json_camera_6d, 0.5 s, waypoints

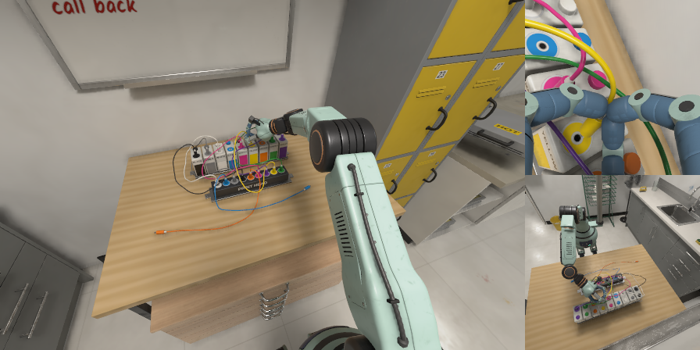R -67 -182 880, -74 4 67, 44 -72 53, 1, tips 0 -13 132, 2 2 133, -9 5 132. Base. Camera 647, 0 -72 -70
{"arm": {"position": [-0.067, -0.182, 0.880], "rotation": [-0.509, -0.690, -0.515, 0.441, -0.723, 0.532], "gripper": 0.001, "thumb": [0.000, -0.013, 0.132], "index": [0.002, 0.002, 0.133], "middle": [-0.009, 0.005, 0.132]}, "base": [0.000, 0.000, 0.000]}

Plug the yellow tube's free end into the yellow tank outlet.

{"arm": {"position": [-0.066, -0.175, 0.882], "rotation": [-0.511, -0.687, -0.517, 0.439, -0.725, 0.531], "gripper": 0.000, "thumb": [0.000, -0.008, 0.129], "index": [-0.006, -0.003, 0.127], "middle": [-0.003, 0.002, 0.128]}, "base": [0.000, 0.000, 0.000]}
